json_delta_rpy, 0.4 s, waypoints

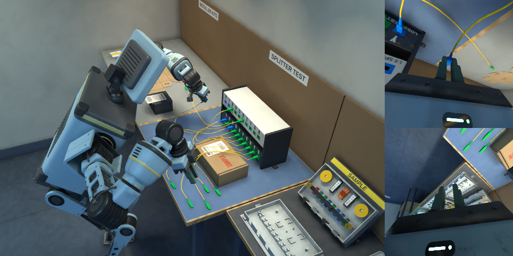R 449 -417 271, 37 -10 -92, 29 96 1, 19. L 553 313 128, 35 36 -86, -71 71 0, 11. Base. Camera 391 -1278 1149, 5 79 -61, 100 -6 0

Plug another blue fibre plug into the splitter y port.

{"right": {"position": {"x": -0.1, "y": 0.0, "z": -0.2}}, "left": {"position": {"x": 51.8, "y": -97.0, "z": 30.6}, "rotation": {"roll": -0.5, "pitch": 0.2, "yaw": -21.3}, "grip": 0.00}, "base": {"forward": 0.2, "left": 0.0, "turn_left": 0.0}}
